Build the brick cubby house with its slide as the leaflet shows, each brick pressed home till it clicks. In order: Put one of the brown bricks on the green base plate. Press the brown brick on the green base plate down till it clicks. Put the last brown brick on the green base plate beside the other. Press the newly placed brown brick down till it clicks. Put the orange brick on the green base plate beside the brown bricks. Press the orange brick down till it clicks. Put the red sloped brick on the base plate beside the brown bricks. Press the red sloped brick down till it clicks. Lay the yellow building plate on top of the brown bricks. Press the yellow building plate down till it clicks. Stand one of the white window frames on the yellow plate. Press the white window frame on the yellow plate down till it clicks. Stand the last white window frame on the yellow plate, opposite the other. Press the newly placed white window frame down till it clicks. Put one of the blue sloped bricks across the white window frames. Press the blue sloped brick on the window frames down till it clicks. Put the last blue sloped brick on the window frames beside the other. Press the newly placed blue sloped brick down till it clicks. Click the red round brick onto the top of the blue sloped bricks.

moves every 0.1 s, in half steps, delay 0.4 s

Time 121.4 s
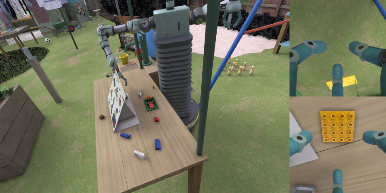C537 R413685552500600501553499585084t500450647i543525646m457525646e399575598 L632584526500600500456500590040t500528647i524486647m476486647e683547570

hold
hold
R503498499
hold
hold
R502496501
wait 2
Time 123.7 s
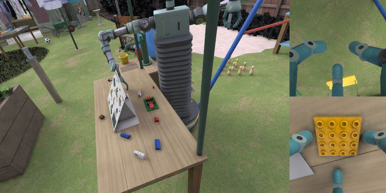C537 R413697552500600500553500585084t500450647i543525646m457525646e400583594 L632584526500600500456500590040t500528647i524486647m476486647e683547570

R501500503499498502500t500508497i493496497m507496497
R501502503t500512494i489494493m510494493
R501502503t500512492i490494492m510494492
R502502501t500509493i494496496m508495494
R502502501t500505501i496497502m502499503
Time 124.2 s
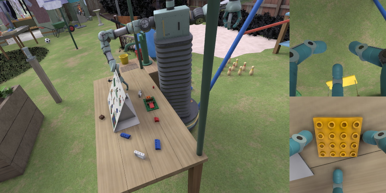C537 R413698552500600500553500585083t500450647i543525646m457525646e400584594 L632584526500600500456500590040t500528647i524486647m476486647e683547570

Rt500503504i493495502m504498504
R502502501i493494501m503498503
R501508503t500504499i491492496m505497497
Rt500505497
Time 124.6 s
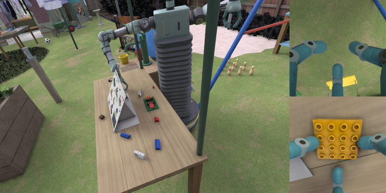C537 R413698552499600500552500585060t500462639i534521641m469518639e400584594 L632584526500600500456500590040t500528647i524486647m476486647e683547570

R501510503
hold
R501508503
hold
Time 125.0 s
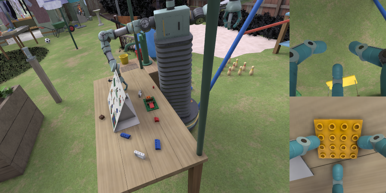C537 R413698552499600499552501585056t500462642i534522642m473515640e400584594 L633584526500600500456500590040t500528647i524486647m476486647e683547570

hold
hold
R501506503
R502504504
R502498504
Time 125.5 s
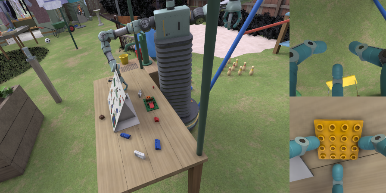C537 R413698552498600499552501585056t500462641i534522641m474515639e400584594 L633584526500600500456500590040t500528647i524486647m476486647e683547569

R506488506499502497500t500504500i492491497
R513472513499506497500
R527452521499514497500
R553436529498524499500t500507498i495492498
R580428532500536500500
R603432519500544500500
R616442499498548499500
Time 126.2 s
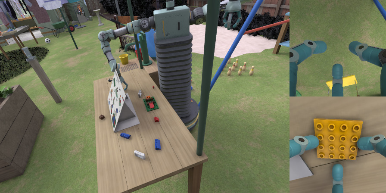C537 R414697552499600499553501585056t500460642i532521641m474515639e400583594 L632584526500600500456500590040t500528647i524486647m476486647e683547570

R620454473498548499500
R620466451498550499500i496491498
R615476430499550497500
R609482417499550497500e519592419
